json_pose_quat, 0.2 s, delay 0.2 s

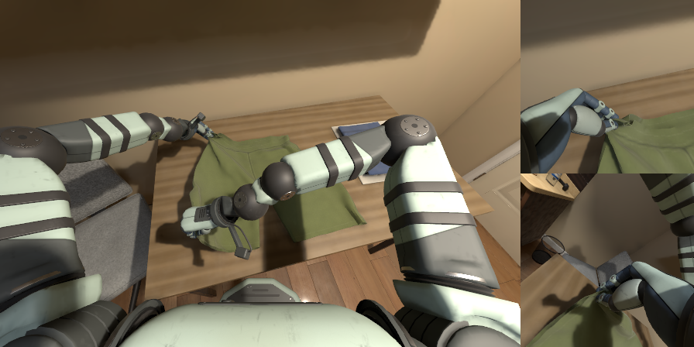R 277 162 925, -1 29 -96, -3 96 29, 0, tips 10 32 104, 18 41 105, 2 41 106, -11 38 102. L 676 192 880, 20 -59 -78, -90 -42 9, 0, tips 9 -33 105, 18 -40 105, 3 -44 107, -10 -37 102. Base. Head 0 55. Camera 127 2 1402, 57 0 -82, 0 -100 0
{"right": {"position": [0.277, 0.162, 0.925], "rotation": [0.002, 0.015, -0.989, -0.144], "gripper": 0.000, "thumb": [0.010, 0.032, 0.104], "index": [0.018, 0.041, 0.105], "middle": [0.002, 0.041, 0.106], "ring": [-0.011, 0.038, 0.102]}, "left": {"position": [0.676, 0.192, 0.880], "rotation": [0.212, 0.804, -0.493, 0.256], "gripper": 0.000, "thumb": [0.009, -0.033, 0.105], "index": [0.018, -0.040, 0.105], "middle": [0.003, -0.044, 0.107], "ring": [-0.010, -0.037, 0.102]}, "base": [0.000, 0.000, 0.000], "head": [0.002, 0.960]}

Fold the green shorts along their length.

{"right": {"position": [0.288, 0.127, 0.964], "rotation": [-0.002, -0.009, -0.978, -0.209], "thumb": [0.017, 0.064, 0.087], "index": [0.015, 0.022, 0.096], "middle": [0.005, 0.028, 0.099]}, "left": {"position": [0.681, 0.180, 0.894], "rotation": [0.128, 0.856, -0.433, 0.253], "thumb": [0.017, -0.066, 0.087], "index": [0.015, -0.020, 0.095], "middle": [0.004, -0.030, 0.100], "ring": [-0.010, -0.039, 0.103]}}
